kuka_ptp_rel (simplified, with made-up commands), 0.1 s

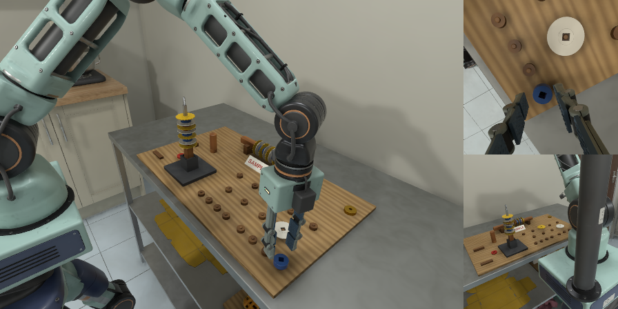R joints 9 41 -41 103 35 50 38, 410 -314 76, 0 1 -100, 97 -25 -1, 41. Torso joints 394. Base. Camera 92 -548 510, 54 68 -50, 79 -62 1

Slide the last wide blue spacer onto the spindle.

PTP_REL {A1 0.32, A2 0.32, A3 0.12, A4 -0.37, A5 0.11, A6 0.08, A7 -0.13}
